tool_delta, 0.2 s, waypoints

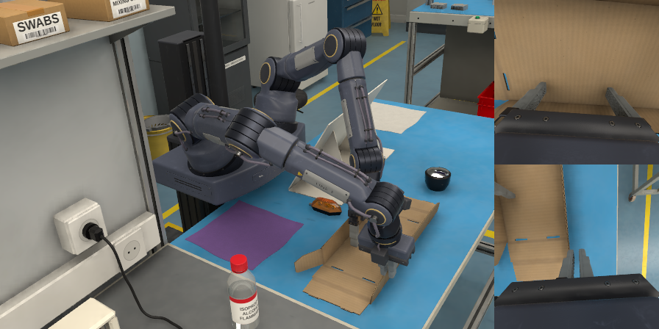R 257 794 932, 15 96 22, 81 1 -59, 8. L 256 866 1188, 0 100 0, -61 0 -79, 109. Base. Camera 880, -4 47 88, 100 8 0

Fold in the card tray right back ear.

R483506508498505500492 L500498517504500499501
